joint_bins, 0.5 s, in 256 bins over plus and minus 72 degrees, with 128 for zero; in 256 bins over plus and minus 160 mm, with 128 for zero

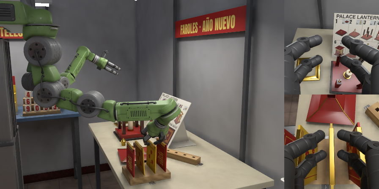R joints 25 4 59 29 98 -143 41, 518 -227 166, -1 71 -71, 100 -2 -4, 18, tips 18 -17 147, 18 16 146, -18 17 146, -18 -17 146. L joints 46 -24 89 66 69 -100 88, 546 450 435, 87 0 -50, 0 -100 0, 29, tips 18 22 147, 18 -22 147, -18 -23 147, -18 23 146. Torso joints 791. Base. Camera 76 -1325 576, 34 93 -17, 94 -35 -2

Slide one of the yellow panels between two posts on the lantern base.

128 128 128 128 128 128 128 10 128 134 128 128 123 128 128 123 128 128 134 128 128 128 128 128 128 128 128 58 128 128 128 128 128 128 128 128 128 128 128 128 128 128 128 128
